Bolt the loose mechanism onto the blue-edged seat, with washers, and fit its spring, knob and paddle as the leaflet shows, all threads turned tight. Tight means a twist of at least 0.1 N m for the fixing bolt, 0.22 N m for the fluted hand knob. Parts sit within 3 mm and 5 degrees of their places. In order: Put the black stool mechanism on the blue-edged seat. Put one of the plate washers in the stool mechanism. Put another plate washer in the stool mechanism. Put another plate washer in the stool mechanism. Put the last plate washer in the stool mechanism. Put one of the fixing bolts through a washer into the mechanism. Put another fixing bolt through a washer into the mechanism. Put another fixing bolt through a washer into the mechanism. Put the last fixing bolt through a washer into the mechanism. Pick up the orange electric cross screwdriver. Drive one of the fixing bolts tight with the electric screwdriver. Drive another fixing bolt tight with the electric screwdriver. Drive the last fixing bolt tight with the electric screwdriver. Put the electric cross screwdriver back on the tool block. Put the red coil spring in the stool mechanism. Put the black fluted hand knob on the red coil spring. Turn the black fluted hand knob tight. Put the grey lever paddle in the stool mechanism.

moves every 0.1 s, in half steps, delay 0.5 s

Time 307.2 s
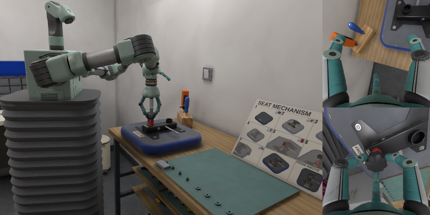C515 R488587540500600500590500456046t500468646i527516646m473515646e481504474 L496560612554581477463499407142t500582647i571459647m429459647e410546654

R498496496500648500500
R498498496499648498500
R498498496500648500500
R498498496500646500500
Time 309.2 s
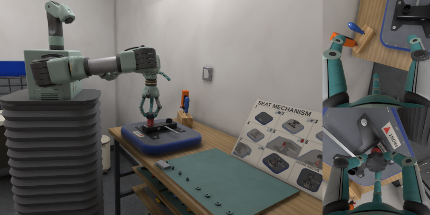C515 R488587540500600500419500558045t500469646i529510646m476520646e483515470 L496560611554581477463499407142t500582647i571459647m429459647e410546654

R499496498500558500500
hold
hold
hold
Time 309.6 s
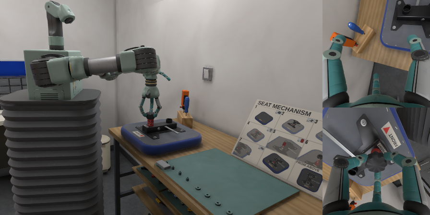C515 R488587540500600500421500562045t500469646i528511646m475519646e483515470 L496560611554581477463499407142t500582647i571459647m429459647e410546654

hold
Rt500507498i487500497m508489496
Rt500502499i495501499m502495499
Rt500499500i500501500m499500500
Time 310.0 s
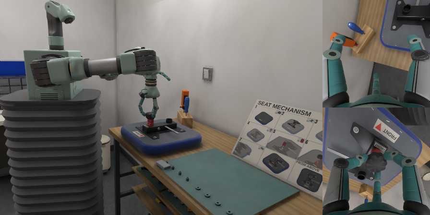C515 R488587540500600500446500584045t500470646i528510646m475519647e483517470 L496560611554581477463499407142t500582647i571459647m429459647e410546654

Rt500498500i501502500m497500500
R499498498t500497500i502503500m496501500
Rt500496500i502504500m496501500
Rt500494500i504507500m494501500
Ri504508500m494500500
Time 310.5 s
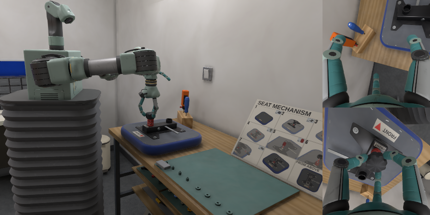C515 R488587540500600500448500585046t500469646i530509646m476520647e483517470 L496560612554581477463499407142t500582647i571459647m429459647e410546654

Ri501507500m496499500
hold
Rm499499500
Rm499499500
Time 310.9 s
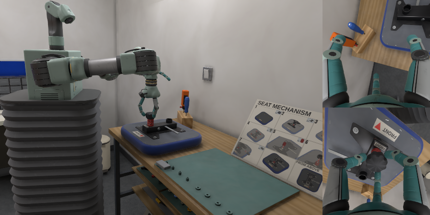C515 R488587540500600500449500586054t500465646i533511646m472521647e484517470 L496560612554581477463499407142t500582647i571459647m429459647e410546654

hold
hold
R496474497
R497454495501500497500t500495500i503502500m496502500
R501442479506498490500t500493500i505503500m494503500
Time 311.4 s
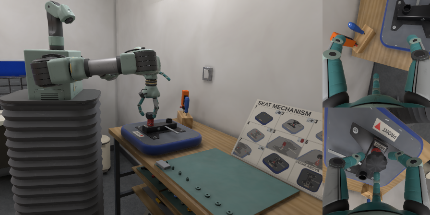C515 R488587540500600500449500586062t500461646i534520646m467520647e484517470 L496560612554581477463499407142t500582647i571459647m429459647e410546654

R504448458513498480500
R511458423516496474500
R518466391519496471500
R523472366518494473500
R526480353517494476500
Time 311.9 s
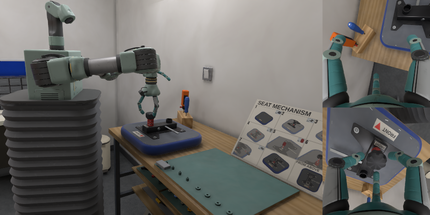C515 R488583540501600500449500586065t500459646i535520646m465520647e483515470 L496560612554581477463499407142t500582647i571459647m429459647e410546654

R526490349517494480500
R525502347514494484500
R524522350510492488500
R526540353501492493500
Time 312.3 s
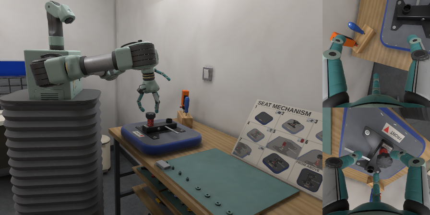C515 R491577529513599508447500585074t500455646i539522646m461522647e482511457 L496560612554581477463499407142t500582647i571459647m429459647e410546654

R530556361488496499500
R535564367477500503500e463520438
R538574374471502510500e477516462
R540580378473502518500e481514471
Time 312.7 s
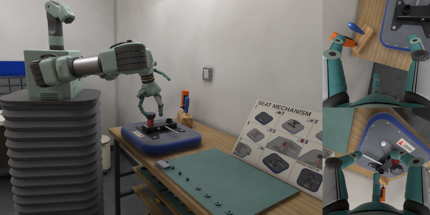C515 R496576507523596518444498583074t500455646i539522646m461523647e476512430 L496560611554581477463499407142t500582647i571459647m429459647e410546654

R537586386478500524500
R532592397485500529500
R524588421491500531500
R516580446494500529500
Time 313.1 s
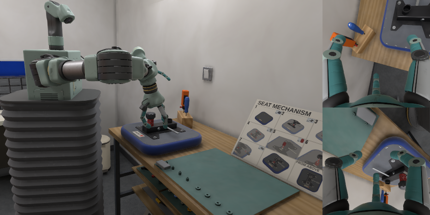C515 R501584485524596513442503582074t500455646i539522646m461523647e467518411 L496559611554581477463499407142t500582647i571459647m429459647e410546654

R507556470494500521500
hold
hold
hold
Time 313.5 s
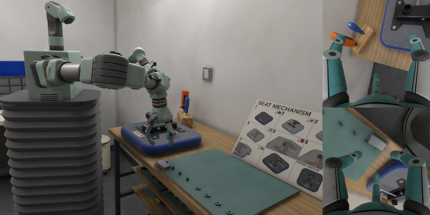C515 R506598468512599502442505581074t500455646i539522646m461523647e465521408 L496560611554581477463499407142t500582647i571459647m429459647e410546654

hold
hold
R499524498
R499548498
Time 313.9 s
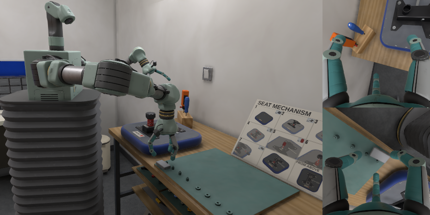C515 R508607463500600500441500581074t500455646i539522646m461523647e466525409 L496560611554581477463499407142t500582647i571459647m429459647e410546654

R499560498
R499554498
R499544498502500499500
R499536498
R497524499
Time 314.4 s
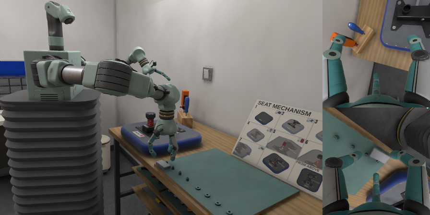C515 R508607463500600499442501581074t500455646i539522646m461523647e467526410 L496559611554581477463499407142t500582647i571459647m429459647e410546654

hold
hold
Rt500504500i497498500m504498500
Rt500505500i496498500
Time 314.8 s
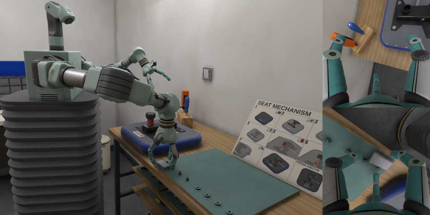C515 R508616463500600499442501581074t500455646i539522646m461523647e467531411 L496560611554581477463499407142t500582647i571459647m429459647e410546654

Rm504498500
Rt500505500i496498500m505498500
Rt500505500i496498500m505497500
Rm501499500
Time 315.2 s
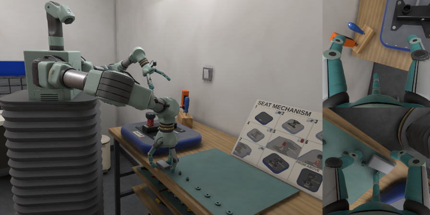C515 R508619463500600500442500581074t500455646i539522646m461523647e468533411 L496560611554581477463499407142t500582647i571459647m429459647e410546654

Rt500505500i496498500
Rt500505500i496498500
hold
Rt500504500i497498500
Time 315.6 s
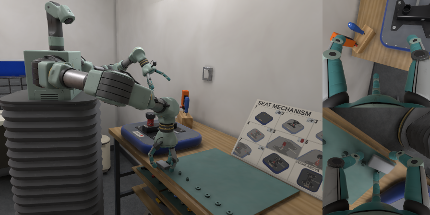C515 R508619463500600500442500581066t500460646i535520646m464521647e468533411 L496560611554581477463499407142t500582647i571459647m429459647e410546654

Rt500504500i497498500
Rt500504500i497498500
Rt500504500i497498500
Rt500504501i497498501
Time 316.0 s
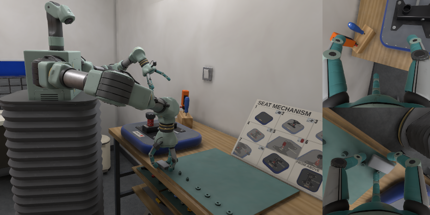C515 R508619463500600500442500581059t500466646i531518646m464521647e467533411 L496560611554581477463499407142t500582647i571459647m429459647e410546654

Rt500504501i497498501
Rt500505500i496498500
Rt500506500i495497500
Rt500507500i499500500
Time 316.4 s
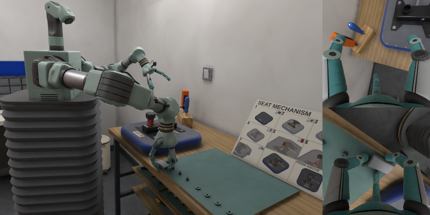C515 R508619463500600500442500581053t500471646i528516646m464521647e467533411 L496560611554581477463499407142t500582647i571459647m429459647e410546654

Rt500506500m501500500
Rt500506500
Rt500507499
Rt500507499
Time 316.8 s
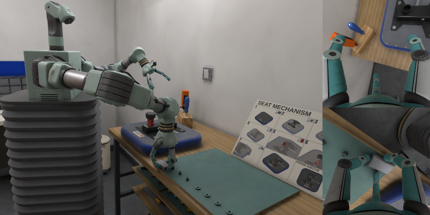C515 R508619463500600500442500581047t500475647i525514647m464520647e467533411 L496560611554581477463499407142t500582647i571459647m429459647e410546654

Rt500507499
Rt500505500
Rt500505500
Rt500505500
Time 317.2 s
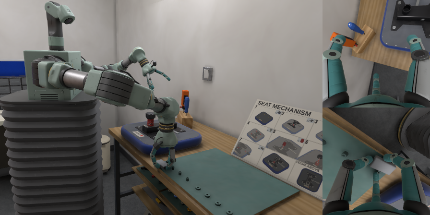C515 R508619463500600500442500581043t500482647i524514647m463520647e468533411 L496560611554581477463499407142t500582647i571459647m429459647e410546654

Ri498499500
Rt500502498i494497498m506497499
Rt500504496i490494496m510495497
Rm510495498
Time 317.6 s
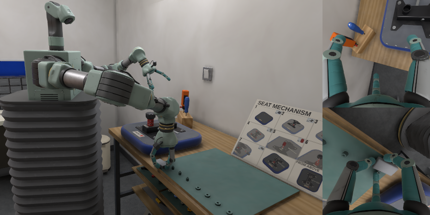C515 R508619463500600500442500581038t500490647i524514647m463520647e468533411 L496560611554581477463499407142t500582647i571459647m429459647e410546654

Rt500501500i494497498m507497499
Ri496500499
Rm505498499
Rt500501499
